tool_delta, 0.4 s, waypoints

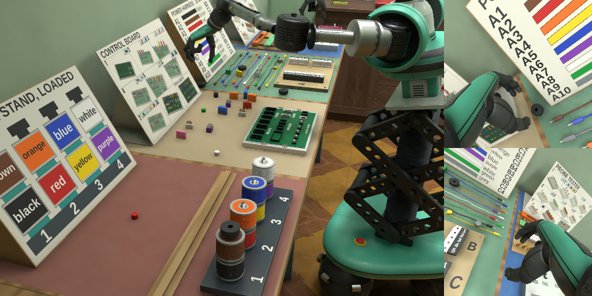R 383 464 2028, 0 100 0, -87 0 49, 61, tips 15 9 124, 23 85 125, 6 84 125, -10 40 66, -21 39 60. L -74 525 1680, 0 100 -1, 96 -1 -29, 52, tips 15 -14 125, 24 -81 126, 6 -81 125, -10 -40 65, -21 -39 59. Base. Camera 1436, 0 47 88, 100 0 0

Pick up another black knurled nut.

R500500500500500500499t500500500i500500500m500500500r500500499l501500499 L500498533501500500503t500502500i501499500m500498500r500500501l500500500
